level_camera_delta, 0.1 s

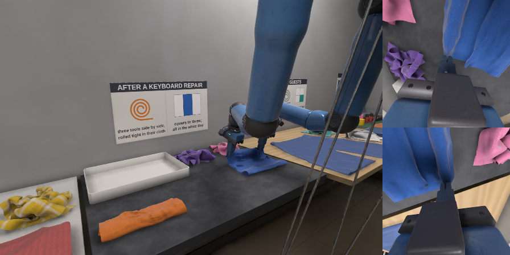R 363 326 1045, -13 97 21, -46 -24 85, 2. L 180 327 951, -12 97 21, 46 24 -85, 2. Base. Camera 388, -1 20 98, 100 4 0

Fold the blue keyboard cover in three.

R507495486512500507501 L508495484512500507501 B500500500
